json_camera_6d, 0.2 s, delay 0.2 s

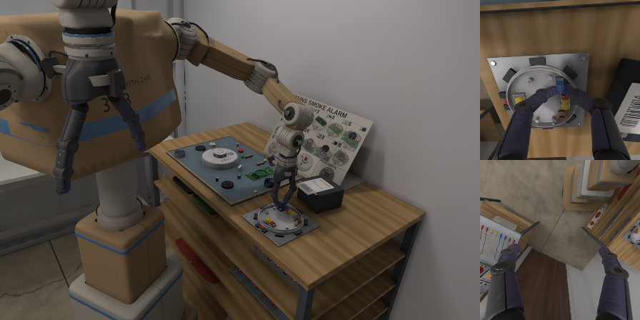R -193 1 519, -5 89 45, 44 -39 81, 126, tips 0 -74 146, 0 74 147. L 142 141 1209, -5 89 45, 81 -23 54, 6, tips 0 13 145, 0 -10 146. Base. Camera 707, 5 -89 -45
{"right": {"position": [-0.193, 0.001, 0.519], "rotation": [-0.897, -0.236, 0.374, 0.440, -0.388, 0.810], "gripper": 0.126, "thumb": [0.000, -0.074, 0.146], "index": [0.000, 0.074, 0.147]}, "left": {"position": [0.142, 0.141, 1.209], "rotation": [-0.591, -0.386, 0.708, 0.805, -0.234, 0.545], "gripper": 0.006, "thumb": [0.000, 0.013, 0.145], "index": [0.000, -0.010, 0.146]}, "base": [0.000, 0.000, 0.000]}

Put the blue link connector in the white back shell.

{"right": {"position": [-0.192, 0.001, 0.518], "rotation": [-0.897, -0.236, 0.374, 0.440, -0.387, 0.810], "gripper": 0.126, "thumb": [0.000, -0.074, 0.146], "index": [0.000, 0.074, 0.147]}, "left": {"position": [0.141, 0.144, 1.211], "rotation": [-0.591, -0.386, 0.709, 0.806, -0.234, 0.544], "gripper": 0.000, "thumb": [0.000, -0.001, 0.139], "index": [0.000, 0.011, 0.136]}, "base": [0.000, 0.000, 0.000]}
